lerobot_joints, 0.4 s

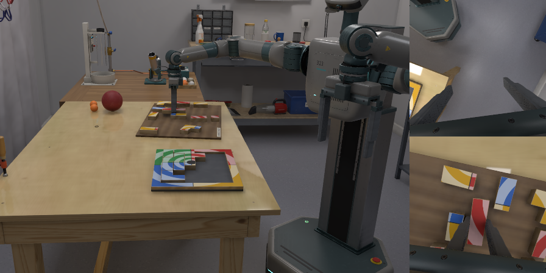R joints 89 96 -97 88 -90 82 26, 384 -750 44, 0 0 -100, -57 -82 0, 38. L joints 111 58 -95 91 101 -102 34, 603 425 259, 0 0 -100, 0 100 0, 128. Torso joints 598. Base. Camera 1484 1032 620, -56 -76 -33, -81 58 2
{"right_j1.pos": 89.3, "right_j2.pos": 96.2, "right_j3.pos": -96.9, "right_j4.pos": 87.9, "right_j5.pos": -89.7, "right_j6.pos": 82.3, "right_j7.pos": 26.1, "right_grip.pos": 30, "left_j1.pos": 110.5, "left_j2.pos": 57.7, "left_j3.pos": -94.7, "left_j4.pos": 91.2, "left_j5.pos": 101.3, "left_j6.pos": -102.4, "left_j7.pos": 34.4, "left_grip.pos": 100, "t1.pos": 597.8, "forward.pos": 0.0, "left.pos": 0.0, "turn_left.pos": 0.0}

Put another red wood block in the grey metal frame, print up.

{"right_j1.pos": 92.8, "right_j2.pos": 96.0, "right_j3.pos": -93.4, "right_j4.pos": 93.5, "right_j5.pos": -90.2, "right_j6.pos": 89.5, "right_j7.pos": 26.4, "right_grip.pos": 20, "left_j1.pos": 110.7, "left_j2.pos": 57.6, "left_j3.pos": -94.6, "left_j4.pos": 91.0, "left_j5.pos": 101.4, "left_j6.pos": -102.6, "left_j7.pos": 34.3, "left_grip.pos": 100, "t1.pos": 595.1, "forward.pos": 0.0, "left.pos": 0.0, "turn_left.pos": 0.0}
